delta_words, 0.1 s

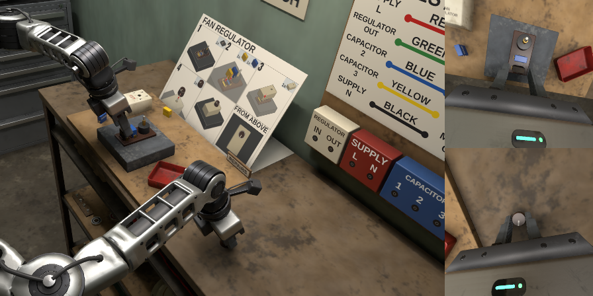R 96 679 569, 32 93 21, 55 0 -84, 27. L -171 607 830, 26 94 22, 63 1 -78, 40. Camera 707, 8 61 79, 99 -13 0

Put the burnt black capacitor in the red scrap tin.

R right 0 close 10 L down 11 tipaway 0
